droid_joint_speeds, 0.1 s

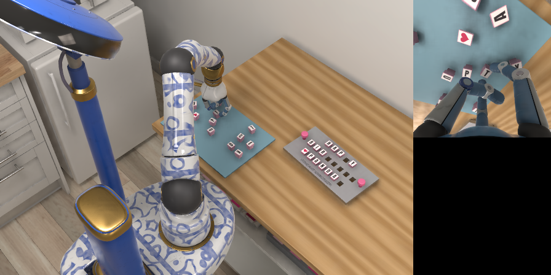R joints -51 46 -17 90 17 47 30, 460 326 44, -1 0 -100, 100 -6 -1, 36, tips 0 29 102, 22 12 147, -21 12 146. Torso joints 581. Base. Camera -415 -717 1513, 40 50 -76, 75 -66 -5

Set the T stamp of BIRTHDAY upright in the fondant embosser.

[0.00, 0.02, 0.01, -0.01, 0.01, -0.02, 0.00, 0.75, 0.000, 0.000, 0.000, 0.000, 0.000, 0.000, 0.000, 0.000, 0.000, 0.000, 0.000, 0.000, 0.00]
